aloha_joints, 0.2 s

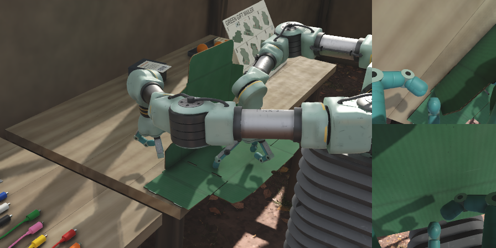R joints 87 8 -105 104 -119 97 20, 379 7 791, -11 -10 -99, -68 -71 15, 83, tips 0 -110 126, 17 10 108, -17 10 108. L joints 83 29 -90 67 -108 92 -100, 600 162 819, -5 -26 -96, -31 -92 26, 84, tips 0 113 126, 16 -9 108, -16 -10 109. Torso joints 297. Base. Camera -67 1107 1539, 46 -75 -48, -84 -55 5
[1.446, 0.507, -1.573, 1.166, -1.888, 1.614, -1.748, 0.59, 0.000, 0.113, 0.126, 0.016, -0.009, 0.108, -0.016, -0.010, 0.109, 1.526, 0.144, -1.832, 1.821, -2.078, 1.692, 0.351, 0.59, 0.000, -0.110, 0.126, 0.017, 0.010, 0.108, -0.017, 0.010, 0.108, 0.297, 0.000, 0.000, 0.000]

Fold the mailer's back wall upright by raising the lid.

[1.532, 0.487, -1.664, 1.348, -2.025, 1.689, -1.539, 0.60, 0.000, 0.115, 0.124, 0.016, -0.010, 0.108, -0.017, -0.009, 0.108, 1.521, 0.120, -1.854, 1.771, -2.047, 1.719, 0.315, 0.57, 0.000, -0.108, 0.131, 0.017, 0.009, 0.108, -0.016, 0.010, 0.108, 0.297, 0.000, 0.000, 0.000]
